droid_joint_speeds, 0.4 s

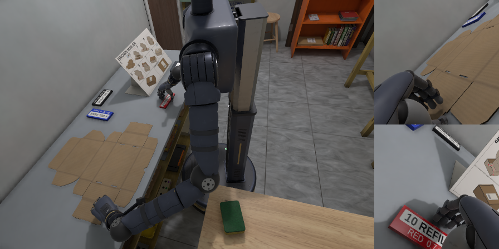R joints -31 29 -21 131 -20 -71 60, 298 -235 777, 0 0 -100, 93 -36 0, 55, tips 15 12 124, 20 81 125, 4 81 126, -13 82 122, -27 84 110. L joints -3 36 15 71 101 -61 -87, 476 429 781, 34 -27 -90, -70 57 -43, 19, tips 15 -30 124, 21 -65 126, 4 -64 125, -12 -66 122, -28 -68 109. Torso joints 745. Base. Camera 54 734 1583, 10 -67 -73, -99 -2 -12

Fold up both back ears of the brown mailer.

[0.22, -0.07, -0.07, 0.24, 0.04, -0.32, -0.22, 0.43, 0.000, 0.000, 0.000, 0.000, 0.000, 0.000, 0.000, 0.000, 0.000, 0.000, 0.000, 0.000, 0.000, 0.000, 0.000, 0.00, 0.00, 0.00, 0.00, 0.00, 0.00, 0.00, 0.55, 0.000, 0.000, 0.000, 0.000, 0.000, 0.000, 0.000, 0.000, 0.000, 0.000, 0.000, 0.000, 0.000, 0.000, 0.000, 0.000, 0.000, 0.000, 0.000]
